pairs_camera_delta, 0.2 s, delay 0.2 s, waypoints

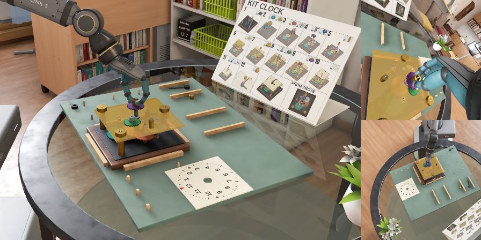R -113 -51 1133, -2 87 48, 95 17 -26, 10, tips 13 28 105, 20 52 105, 5 50 105. Base. Camera 649, 3 -87 -49

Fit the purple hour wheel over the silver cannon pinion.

position x=-1 y=+24 z=+13 rotation rx=+0.6 ry=-0.2 rz=+0.4 grip=-10 thumb thumb_x=+1 thumb_y=+9 thumb_z=-3 index index_x=-1 index_y=-6 index_z=-2 middle middle_x=+0 middle_y=-3 middle_z=-1 | base forward=+0 left=+1 turn_left=+0.0
